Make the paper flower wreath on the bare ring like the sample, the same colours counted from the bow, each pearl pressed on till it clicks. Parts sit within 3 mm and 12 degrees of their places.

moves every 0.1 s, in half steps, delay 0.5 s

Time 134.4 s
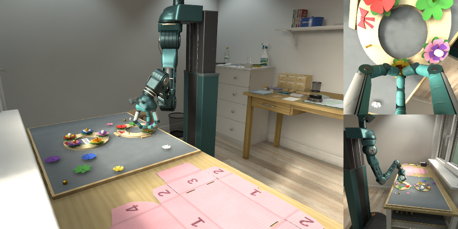C515 R472594519501600500588500547007t500488636i511506635m490506636e494577578

R500522500
R500512500
R500500500
R500496500
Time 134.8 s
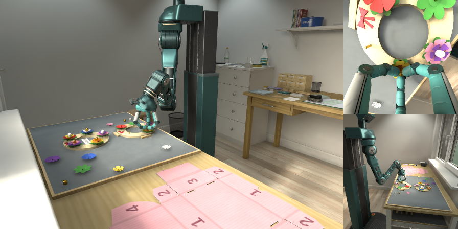C515 R472594518500600498588501547008t500488635i511507634m489506635e494577579

R500492500
hold
hold
hold
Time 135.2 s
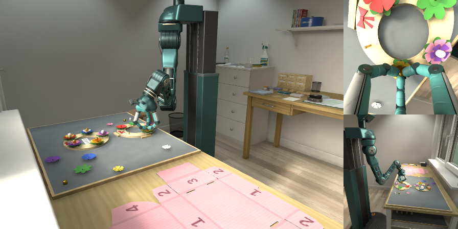C515 R472594518500600499588500547008t500488635i511507634m489506634e494577579

R500498500
hold
R500500500t500505496i492496495m508496495
R500504500t500499500i499500500m501500500
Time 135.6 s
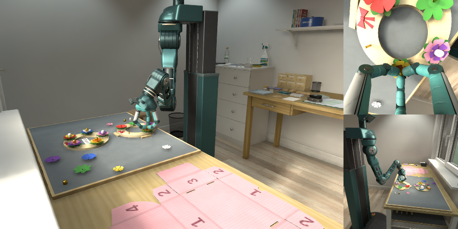C515 R472593518501600500588499547007t500489636i511506635m490506635e494577578

R500506500i501500500m499500500
Rt500498500i502501500m498501500
R500500500t500498500i502501500
Rt500496500i503502500m497502500
R500496500t500490500i508505500m492505500
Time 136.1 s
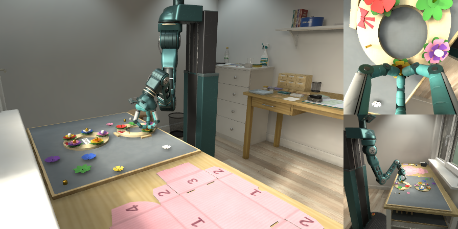C515 R472593518501600500588499547007t500488636i511506635m490506636e494577578

R500492500t500486501i513507501m488507501
R500484500t500483503i516509506m484509504
R500476500t500486505i513507507m487508506
R500468500i508504505
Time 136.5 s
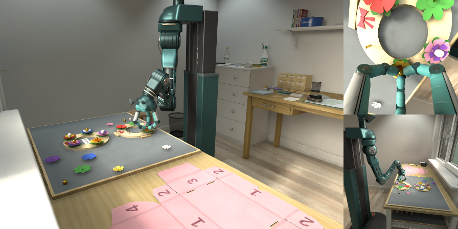C515 R472594518501600500588499547012t500486636i513507636m488507636e494577578

R499466502
R500474500
R500488500
hold
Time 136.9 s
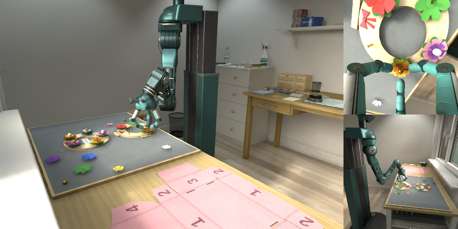C515 R472591518501600500588500547043t500470638i526515639m475514638e494577577

hold
Rt500500501
R500494500e500494500
R500480500e500480500
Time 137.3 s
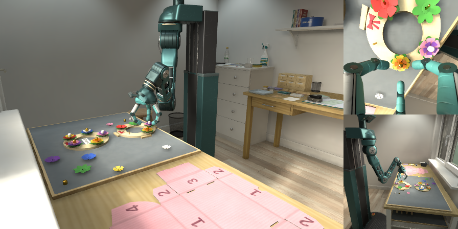C515 R472586518501600500588500547055t500464641i531518642m469518642e494575573

R500464500e500464500
R500456500e500456500
R500458500e499456502
R500470500e499466502
R500488500
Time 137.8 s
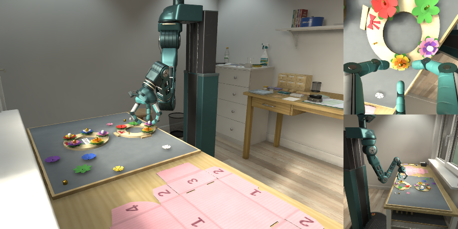C515 R472585519501600500588499547055t500464642i531518642m469518642e493575573

hold
hold
hold
hold
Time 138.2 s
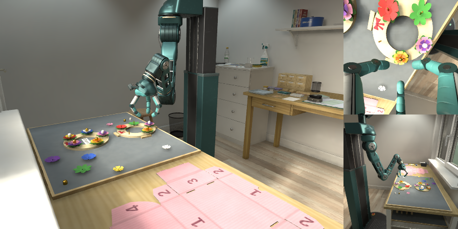C515 R472576518501600500588500547055t500464642i531518642m469518642e493566572

B498500498
B491500491
B482500482
B473501472
R503496503 B464501463
